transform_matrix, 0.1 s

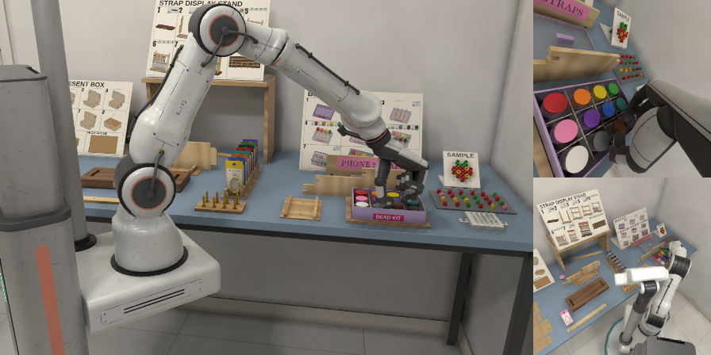R 699 -165 47, -6 -17 -98, 97 -23 -3, 13, tips 24 42 154, 25 89 156, 9 64 91, -14 60 82, -30 58 75. Base. Camera -269 -929 543, 54 77 -34, 82 -57 1
matrix: 0.218 0.974 -0.065 0.699 0.959 -0.226 -0.169 -0.165 -0.179 -0.025 -0.983 0.047; gripper: 0.013; thumb: 0.024 0.042 0.154; index: 0.025 0.089 0.156; middle: 0.009 0.064 0.091; ring: -0.014 0.060 0.082; little: -0.030 0.058 0.075
base: 0.000 0.000 0.000

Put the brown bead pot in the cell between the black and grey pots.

matrix: 0.218 0.974 -0.062 0.699 0.959 -0.226 -0.170 -0.166 -0.179 -0.023 -0.984 0.040; gripper: 0.000; thumb: 0.025 0.045 0.153; index: 0.026 0.085 0.155; middle: 0.009 0.063 0.092
